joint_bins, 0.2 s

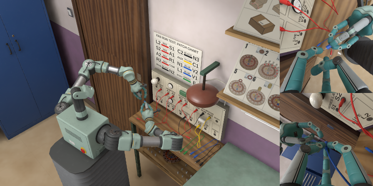R joints 71 47 -106 117 -55 -46 -35, 543 -52 195, 68 72 12, 8 9 -99, 6, tips 0 -11 146, 9 6 146, -10 6 147. L joints 111 18 -109 89 -88 66 -92, 557 -17 226, 15 -35 -93, -77 -62 11, 29, tips 0 -29 103, 17 -10 147, -17 -10 147. Torso joints 349. Base. Camera -632 -1048 1551, 58 52 -63, 62 -78 -7

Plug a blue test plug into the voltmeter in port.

107 118 137 140 181 68 98 6 128 128 128 128 128 128 128 128 128 132 131 124 130 129 135 142 52 128 128 128 128 128 128 128 128 128 128 128 128 128
